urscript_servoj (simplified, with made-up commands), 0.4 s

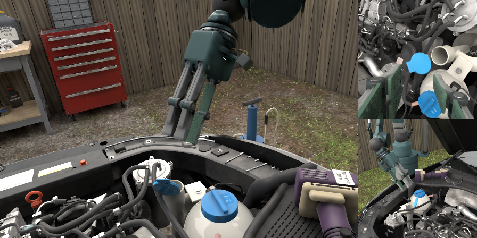R joints 3 22 146 37 79 14, 719 139 979, 22 58 -78, -28 -73 -62, 55. Torso joints 171. Camera 534 613 1265, 34 -82 -45, -94 -34 -10
servoj([0.0610, 0.3770, 2.5505, 0.6513, 1.3855, 0.2463])
rq_move(169)
set_torso([0.171])

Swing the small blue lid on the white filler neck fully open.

servoj([0.1217, 0.2850, 2.4612, 0.6640, 1.4175, 0.1912])
rq_move(51)
